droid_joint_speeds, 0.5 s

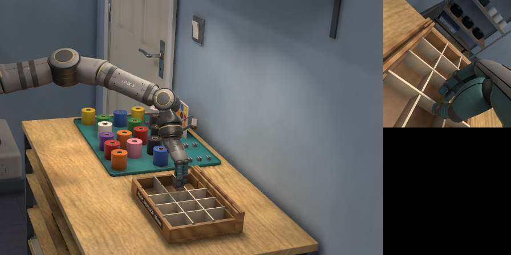R joints -3 75 -66 58 32 55 62, 544 -341 76, 3 -1 -100, -14 -99 1, 14, tips 12 26 104, 17 53 106, 4 52 105. Torso joints 573. Base. Camera -74 -1741 803, 39 85 -35, 92 -39 7

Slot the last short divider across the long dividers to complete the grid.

[-0.40, -0.27, 0.12, 0.53, 0.09, -0.51, -0.64, 0.83, 0.000, 0.000, 0.000, 0.000, 0.000, 0.000, 0.000, 0.000, 0.000, 0.001, 0.000, 0.000, 0.000]
